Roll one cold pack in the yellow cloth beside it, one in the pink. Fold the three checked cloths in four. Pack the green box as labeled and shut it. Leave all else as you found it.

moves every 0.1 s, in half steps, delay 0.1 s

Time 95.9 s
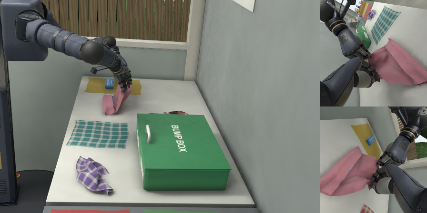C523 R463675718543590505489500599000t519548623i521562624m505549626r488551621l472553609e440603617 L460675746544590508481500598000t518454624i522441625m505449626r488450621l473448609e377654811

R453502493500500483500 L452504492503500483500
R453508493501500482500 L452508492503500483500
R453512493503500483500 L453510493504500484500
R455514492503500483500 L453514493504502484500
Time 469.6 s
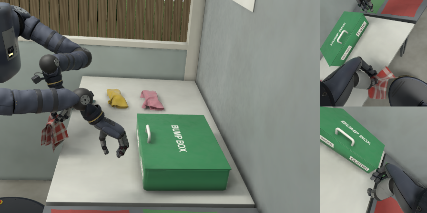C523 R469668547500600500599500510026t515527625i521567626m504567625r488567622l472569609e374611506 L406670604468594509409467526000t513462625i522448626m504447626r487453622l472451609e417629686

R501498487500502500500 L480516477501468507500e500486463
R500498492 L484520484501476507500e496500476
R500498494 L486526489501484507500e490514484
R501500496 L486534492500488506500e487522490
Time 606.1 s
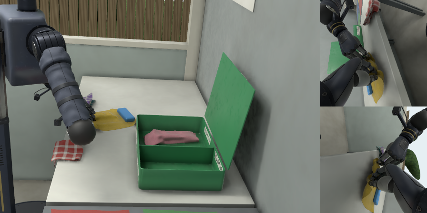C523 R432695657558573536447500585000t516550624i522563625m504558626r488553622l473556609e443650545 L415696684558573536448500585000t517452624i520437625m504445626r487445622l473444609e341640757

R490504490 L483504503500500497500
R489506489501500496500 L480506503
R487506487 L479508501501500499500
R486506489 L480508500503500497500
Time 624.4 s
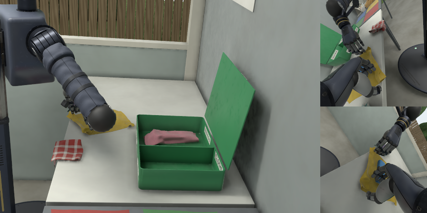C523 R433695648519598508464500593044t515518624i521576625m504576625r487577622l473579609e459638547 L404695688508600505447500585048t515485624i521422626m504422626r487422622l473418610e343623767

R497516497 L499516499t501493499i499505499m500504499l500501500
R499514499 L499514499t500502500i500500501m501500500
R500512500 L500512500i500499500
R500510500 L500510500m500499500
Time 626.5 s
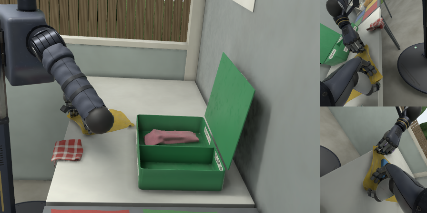C523 R432700647519598508464500593023t515527624i521566625m504564625r487561622l472567609e458640547 L404700687508600505447500585027t515475624i521433625m504433625r487437622l472430610e343626766

Rt500504500i500496500m500495500r500494499l500495500 Li500505500m500504500r500506500l500506500
Rt500504500i500496500m500495500r500494500l500495500 Lt499496500i500505500m500504500r500506500l500506500
Rt500504500i500496500m500495500r500495500l500495500 Lt499496500i500505500m500504500r500506499l500506500
Rt500504500i500495500m500495500r500495500l500495500 Lt500496500i500505500m500504500r500506499l500506500
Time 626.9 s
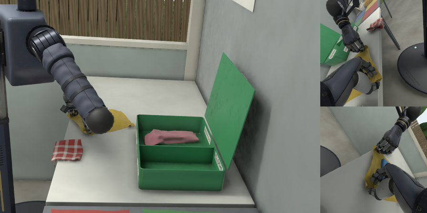C523 R432700647519598508464500593014t515531624i521561625m504558625r487554622l472561609e458639547 L404700687508600505447500585018t515471624i521439625m504438625r487444622l472436610e343626766

Rt500504500i500495500m500495500r500495500l500495500 Lt500496500i500505500m500504500r500506500l500506500
Rt500504500i500495500m500495500r500495500l500495500 Lt500496500i500505500m500505500r500505500l500506500
Rt500505500i500495500m500495500l500494500 Lt500496500i500505500m500505500r500504500l500506500
Rt500505500i500495500m500495500l500494500 Lt500495500i500506500m500505500l500506499
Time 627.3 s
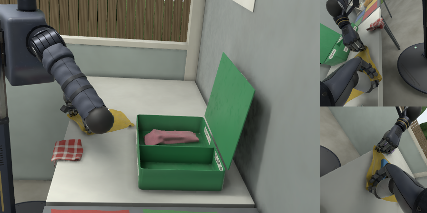C523 R432700647519598508464500593003t515536624i521556625m504552625r487548622l472555609e458639547 L404700687508600505447500585008t515467624i521444626m504443625r487451622l472444610e343626766

Rt500505500i500495500m500495500l500495500 Lt500495500i500506499m500505500l500506499
Rt500505500i500495499 Lt500494500i500507499m500505500
Rt500505500i500494499 Lt500492499i500507498m500506499
Rt500506500 Lt500496499m500507499
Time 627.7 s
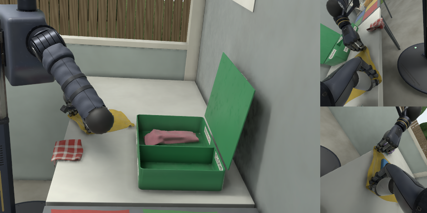C523 R432700647519598508464500593000t515540625i521551626m504547626r487547622l472549609e458639547 L404700687508600505447500585003t515466626i522448626m504447626r487453622l472450609e343626766

Rt500507499 Lt500490497i499505498m501504498
Rt500505498i500498499 Lt501485496i498507498m501505498
Rt501508496i499495498m501497498 Lt501480494i498509497m501505497
Rt501512495i499493497
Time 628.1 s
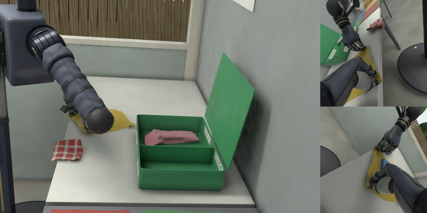C523 R432700647519598508464500593000t515541625i522551626m504547626r487547622l472549609e458639547 L404700687508600505447500585002t515466626i521448626m504449627r487453621l472451609e343626766

Rt501514495i499492497m501496498
hold
Rm500496498 Lt500484495
hold
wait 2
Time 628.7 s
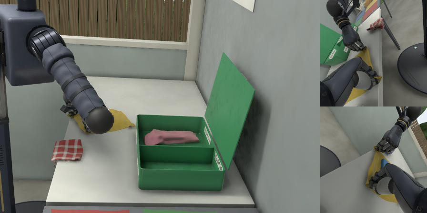C523 R432700647519598508464500593000t515543624i522551626m504547626r487547622l472549609e458639547 L404700687508600505447500585000t517463625i521450626m504449626r487453621l472451609e343626766

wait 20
R499500501
L500502500
R500500503
L501502499
hold
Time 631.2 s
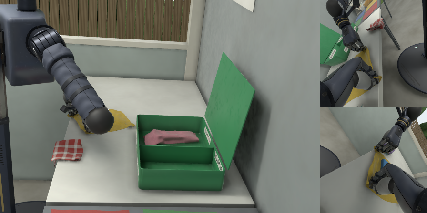C523 R432700648519598508464500593000t515543624i522551626m504547626r487547622l472549609e458640547 L404700687508600505447500585000t517463625i521450626m504449626r487453621l472451609e343626766

R499500501
hold
R499500501
L501502499
R500500503
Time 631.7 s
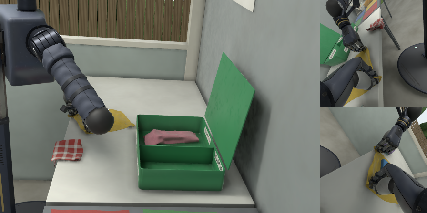C523 R432700648519598508464500593000t515543624i522551626m504547626r487547622l472549609e458640548 L404700687508600505447500585000t517463625i521450626m504449626r487453621l472451609e343626765

hold
hold
R499500501 L500502497
hold
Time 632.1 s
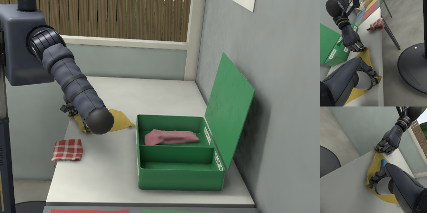C523 R432700648519598508464500593000t515543624i522551626m504547626r487547622l472549609e458640548 L405700687508600505447500585000t517463625i521450626m504450626r487453621l472451609e344626765

R499500501
hold
R500500503
L501502499
hold
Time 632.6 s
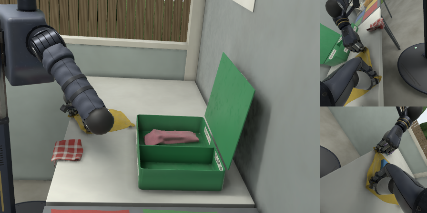C523 R432700649519598508464500593000t515543624i522551626m504547626r487547622l472549609e458641548 L405700686508600505447500585000t517463625i521450626m504450626r487453621l472451609e344626765

R499500501
hold
hold
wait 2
R501496501t502517493i498489496m501495497 L501500499t500479492i499511496m500505497
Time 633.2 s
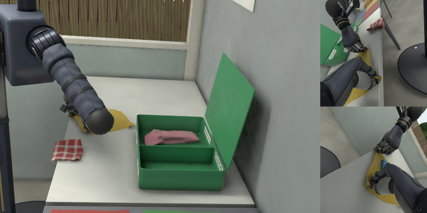C523 R431700649519598508464500593000t515543624i522551626m504547626r487547622l472549609e458641549 L405700686508600505447500585000t517463625i521449626m504450626r487453621l472451609e344627765

R501494501500498500500t502520492i498487495m501494497 L501496499t501476491i499513495m500506497
R501490501 L503492500
R503488503t502520492m500494497 L506488503t501476490
R504484504 L507482504
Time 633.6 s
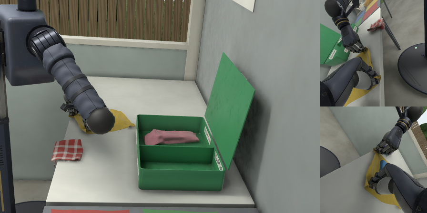C523 R432699649519598508463500593000t515544624i522551626m505547626r487547622l472549609e458641549 L405699686507600505447500585000t516463625i520449626m503451625r487453621l472451609e344627765

R507482504500498500500t500499500i499499499m499503499r500504500l500504500 L510480504
R508480506t502519492i497488495m500496497r500502500l500503500 L511480503499502501500
R510478507499498501500i497487495m501494497r500499500l500499500 L513480504
R513478510499496504500r500498500 L516478507499500504500
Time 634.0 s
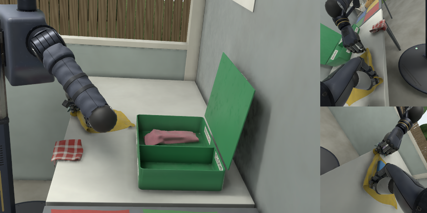C523 R433695650519598508462500592000t514545624i521552626m503548625r487549622l473552609e460639550 L407695687507600504448500585000t517463625i520449626m503452625r487453621l472451609e346624766

R517478511497496506500t503518492i500485494 L520478508
R518476513497496506500 L524476510497500503500t501476491m501504498e521480507
R520474514497496506500 L525476511497500503500e523476508
R521476516499496504500t500498500i499499499m500503499r500504500l500504500 L525476511499500504500e521480507
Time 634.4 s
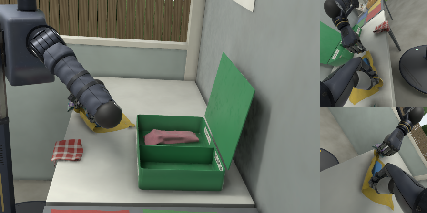C523 R437690653515599507459500591000t515546624i522551626m504547626r487547622l473549609e464636552 L412690689505600503448500585000t516463625i520449626m504453624r487453621l472451609e349621768

R521478516499496504500t500497501i499500500m499504500 L523478511499500504500
R517482511t500498500m499503500 L521482510
R511486508499498501500t500502499i500497499m499501500 L516486507499500501500
hold
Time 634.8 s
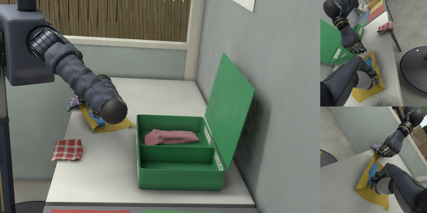C523 R440686656512599506457500590000t515543624i522553626m504551625r487551622l473552609e468634555 L416686691503600502448500585000t516462625i520449626m504452625r487453621l472451609e352618769

R501498501m500499500
R500500500t500503499i499497499m501499500 L500500500
hold
hold
hold
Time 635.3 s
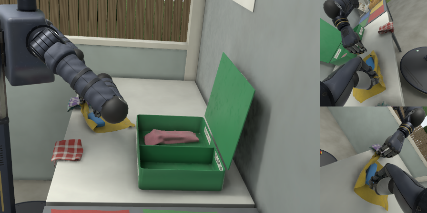C523 R441685656512599506457500590000t514543624i522552626m504550626r487551622l473553609e469633556 L417685691502600501448500585000t517462625i520449626m504452625r487453621l472451609e353617769

hold
hold
hold
hold
hold
hold
hold
hold
hold
hold
hold
hold
hold
hold
Ri500497499
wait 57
Ri500498499
hold
hold
Ri499497499m500499499
hold
Rt500500499i500499500m500501500r500502500l499503500 L501500501
R503500500t500489501i501510502m500510501r500510501l499508501 L510498504497500503500
R504498499t500476501i502521501m500521501r500521501l500518501 L518498507497500506500
R506498500t500474500i500519499m500524500r500524500l500520500 L525498511496500507500
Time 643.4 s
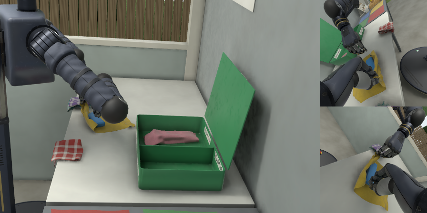C523 R441685656512599506457500590000t514541624i522554626m504552625r487554622l472556610e469633556 L418685692502600501448500585000t517462625i520449626m504452625r487453621l472451609e354617769

R506498500i498517498r500517499l501517499 L530498516494500508500
R506498500m500509499l500511499 L531498517494500511500
R507500499t500497500l500506499 L533502516493500513500
R507500499t501500501 L531508514493500513500
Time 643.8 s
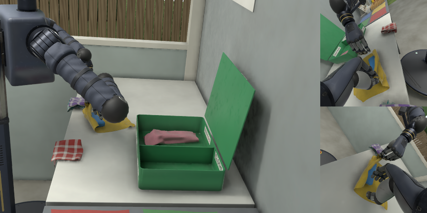C523 R442685656512599506457500590044t514517624i521576626m504576625r487577622l472577610e469633556 L423685694495600497448500585000t516462625i520449626m504452625r487453621l472451609e358616769

R506502500 L530514513493500513500
R504502499 L530520513490500513500
R504502499 L525526511490498513500
R506502500 L521530510493498513500
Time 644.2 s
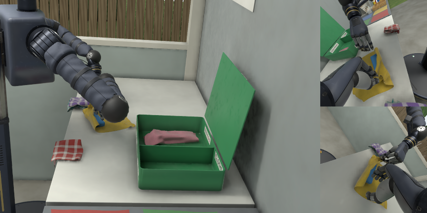C523 R443685656512599506457500590046t515516625i521578625m504577625r487577621l472580609e469632555 L430688697484598490448501585000t516462625i520449626m504452625r487453621l472451609e366619767

R506502500 L518530507494500511500
R506502500 L516530507496500510500
L510526504494500508500
R503500500 L506520503496500507500
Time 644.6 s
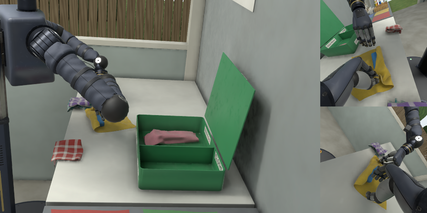C523 R445686656512599506457500590046t515517625i521578625m504577625r487577621l472580609e469632555 L433694699477596486448500585000t516462625i520449626m504452625r487453621l472451609e370622765

R503500500 L503514500
hold
hold
hold
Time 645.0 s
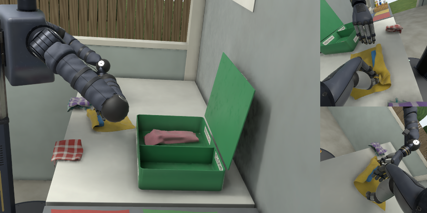C523 R445686656512599506457500590046t515517625i521578625m504577625r487577621l472580609e469631555 L434697699473595484448500585000t516462625i520449626m504452625r487453621l472451609e371624763

hold
R503504500500502500500t500510500i500491500m500492500r500492500l500491500 L499496501
R508510500499502501500t500513500i500488500m500488500r500488500l500487500 L499490501501500496500
R517514500499502504500t500513500i500488500m500488500r500488500l500487500 L496484499503502494500e494484508
R521518501497504506500t500502499i500497500m500498500r500494500l500495500 L492480497503502494500
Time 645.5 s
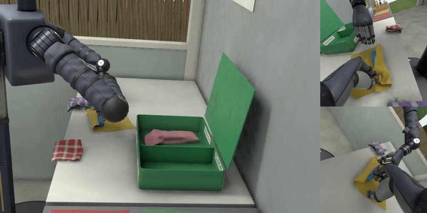C523 R446687656512599505457500590032t515524625i521571626m504571625r487571622l472572609e469632555 L434696699475595485448500585000t516462625i520449626m504452625r487453621l472451609e371624764

R521522501497504506500t500506498i500496499m500499499r500495500l500495500 L489478497504502493500
R516524501497504506500t500502500i500496500m500497500 L487476496506502492500
R510524501497504506500t500504499i500497499m500498500 L486478494506502492500
R506524500497502506500t501509498i500495499m500497500 L483478494506504489500
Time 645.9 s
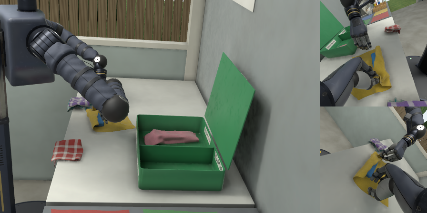C523 R450691656508600503460500592019t515531624i521564625m504566625r487563622l472564609e469632555 L432691698480597488449500586000t516462625i520449626m504452625r487453621l472451609e368620766

R504524499499502507500t500501500i500498500m500497500 L480478492506504489500
R504526499499504507500t500502500i500499500m500499500 L476480490506504489500
R503526500497504506500t500507498i500496499m500497499 L475484489506504489500
R500522500499502504500t499500500i500499500m500499500 L476486490506504492500
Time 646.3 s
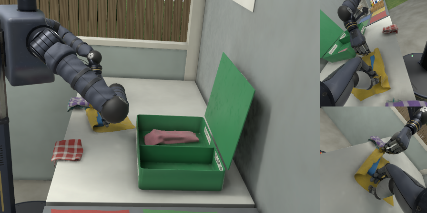C523 R451696656503600501462500592012t516535623i521561625m504562625r487562622l472563609e469633556 L428687697488599493452500587000t517462625i520449626m504452625r487453621l472451609e364617768

R500516500500502503500t500506498i500496499m500498499 L480488492504504493500
R500512500499502501500t500496502i500502501m500501501 L487492493503502494500
Rt500495502i500503501m500500501 L493496496
R500502500
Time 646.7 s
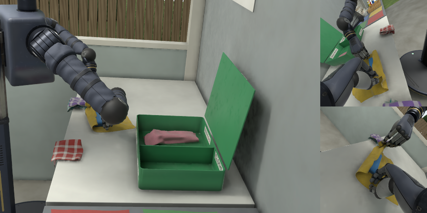C523 R451700656500600500463500593005t516539622i521558624m504561624r487562622l472563609e468635557 L424684695493600496454500589000t517462625i520449626m504452625r487453621l472451609e360616769

hold
hold
R496500499t500499500 L496500499501502499500
R490500496 L490500496503502494500
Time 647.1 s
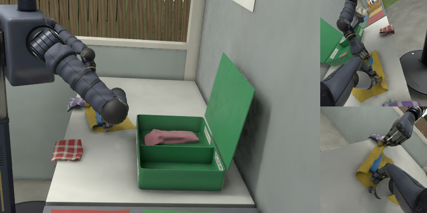C523 R451701656500600500464500593013t515533624i521561625m504561626r487562622l472563609e468635557 L424684695494600496454500589000t517462625i520449626m504452625r487453621l472451609e360616769

R483500492 L483500494504502493500
R479500490 L477500492504504490500
R473500490 L476500490506504489500e483494503
R473500490 L475502489506504489500
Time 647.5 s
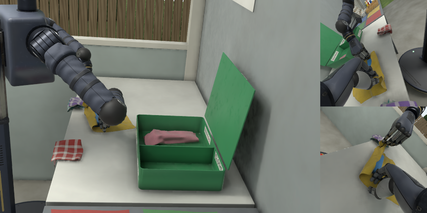C523 R447701654500600500464500593014t515533624i521561625m504561626r487562622l472563609e467635556 L420684694500600500456500590000t517462625i520449626m504453625r487453621l472451609e357616769

R472500489 L477502489506504489500
R472500489 L476502490506504489500
R472500489 L477502492504504490500
R472500489501500499500 L479504490504504490500
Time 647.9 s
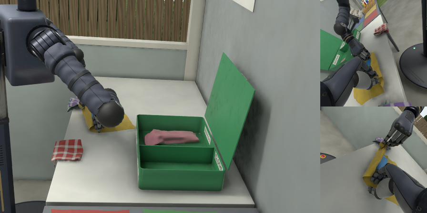C523 R441701652501600500464500593014t515533624i521561625m504561626r487562622l472563609e465636554 L416685692508600504458500591000t517462625i520449626m504453625r487453621l472451609e353615769

R472500489501500496500 L479506490504502490500
R472500489501500496500 L480508492504502490500
R472498489501500496500 L480510492503502492500
R472500489501500496500 L480512492504502493500
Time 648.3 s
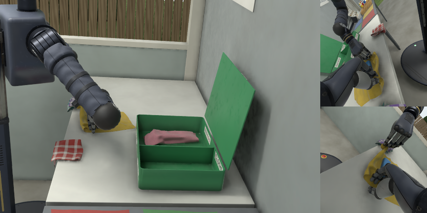C523 R435701649503600501464500593014t515533624i521561625m504561626r487562622l472563609e462638551 L411687690516598507460500592000t517462625i520449626m504453624r487453621l472451609e348618769

R472500489501500496500 L482514493504502493500
R470500487501500496500 L484514493504504490500
R472500489501500496500 L484514493503502492500
R472500489501500496500 L484512493503502492500
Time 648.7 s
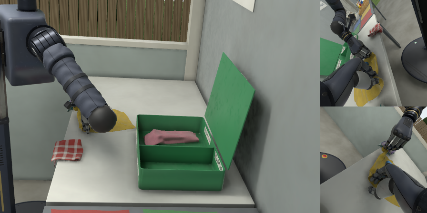C523 R429701647506600502464500593014t515533624i521561625m504561626r487562622l472563609e460639549 L408689688522597509462500592000t517462625i520449626m504453624r487453621l472451609e345620768

R472500489501500496500 L486512494504502493500
R470500487501500496500 L486512494503502494500
R472502489501500496500 L487514493501500493500
R472502489501498496500 L489514494501500493500
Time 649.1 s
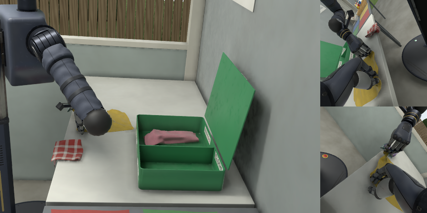C523 R423701645509599503464500593014t515533624i521561625m504561626r487562622l472563609e456641547 L406692687526596511463500593000t517462625i520449626m504453624r487453621l472451609e341622767

R472500489501498496500 L490514496503502494500
R473500490503500497500 L492514497503502494500
R482500493503500497500 L492512497
R489500494 L496508499501500496500
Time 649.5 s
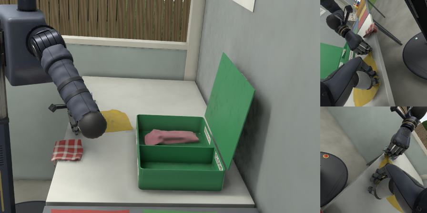C523 R418701642512599505463500593014t515533624i521561625m504561626r487562622l472563609e452643545 L404695686531594512463500593000t517462625i520449626m504453624r487453621l472451609e338624766

R493500496
hold
hold
hold
R500496500t500492500i500508500m500508500r500508500l500509500
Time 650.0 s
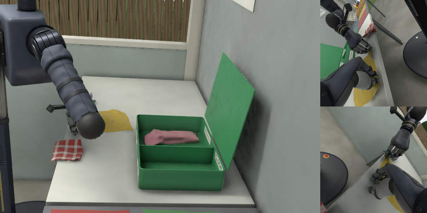C523 R417701642513599505463500593014t515533624i521561625m504561626r487562622l472563609e451643544 L403695686532594512463500593000t517462625i520449626m504453624r487453621l472451609e337625765

R500492497t500484500i500516500m500516500r501511500l500515500
R501488496r501512500
R503486497r500510500l500509500
R503484497
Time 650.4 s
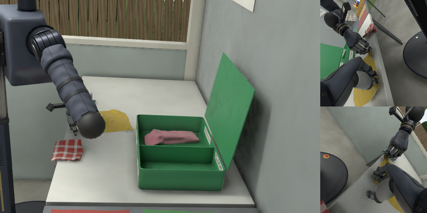C523 R417699641513599505463500593042t515519624i521576625m504576626r488573622l472577609e451643544 L403695686532594512463500593000t517462625i520449626m504453624r487453621l472451609e337625765

R501484499
R503486503499502501500
R506486506497502503500e514496511
R508486511499502504500e517498514
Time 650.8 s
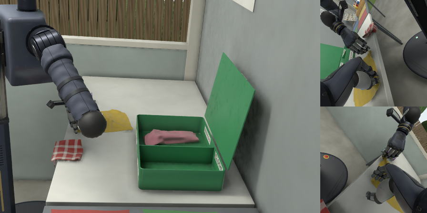C523 R418696641512599504464500593046t515517624i521577625m504577626r487578622l472580609e452642543 L403695686532594512463500593000t517462625i520449626m504453624r487453621l472451609e337625765

R508488517499502507500
R509490520499504507500
R511492520499504504500
R508494517497502503500
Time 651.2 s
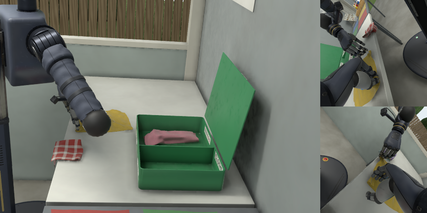C523 R419693645508600503466500594046t515517624i521577625m504577626r487578622l472580609e455642547 L403695686532594512463500593000t517462625i520449626m504453624r487453621l472451609e337625765

R507496513
R504498507
R500500503501500501500
hold
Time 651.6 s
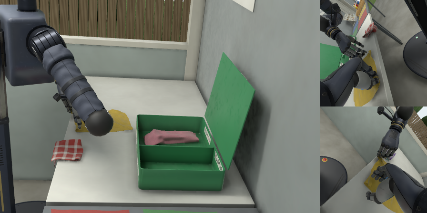C523 R421693647507600502466500594046t515517624i521577625m504577626r487578622l472580609e457643550 L403695686532594512463500593000t517462625i520449626m504453624r487453621l472451609e337625765

hold
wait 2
R501502504497502500500
R503506508494504500500
R504510516492504503500
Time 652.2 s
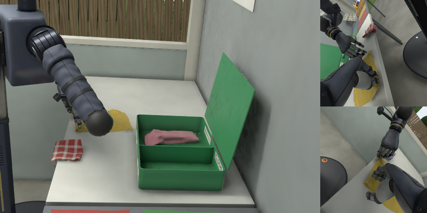C523 R421693647507600502467501594046t515517624i521577625m504577626r487578622l472580609e457643550 L403695686532594512463500593000t517462625i520449626m504453624r487453621l472451609e337625765

R504514518489504503500
R504516518486506503500
R503516514486506503500
R501514507490504501500
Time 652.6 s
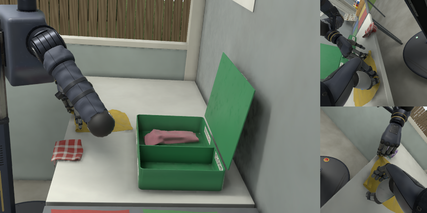C523 R421696650505600493470508595046t515517624i521577625m504577626r487578622l472580609e458648557 L403695686532594512463500593000t517462625i520449626m504453624r487453621l472451609e337625765

R501514501494502500500
R500514500
R500512500
R500508500
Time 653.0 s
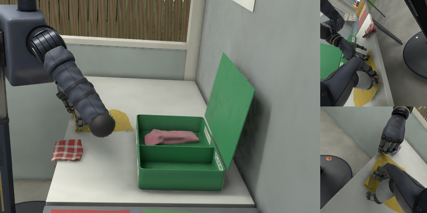C523 R422699651504599488472512595046t515517624i521577625m504577626r487578622l472580609e458650560 L403695686532594512463500593000t517462625i520449626m504453624r487453621l472451609e337625765

R500506500
hold
hold
hold
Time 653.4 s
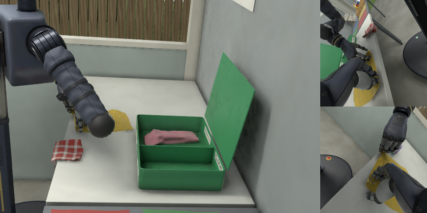C523 R422700651504599488472512595046t515517624i521577625m504577626r487578622l472580609e457650560 L403695686532594512463500593000t517462625i520449626m504453624r487453621l472451609e337625765

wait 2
R499502501t500506500i500495500m500494500r500495500l500495500
hold
R499500504t500506500i500495500m500494500r500495500
Rt500504500i500495500m500494500r500495500l500495500
R499500504t500504500i500495500m500494500r500495500l500495500
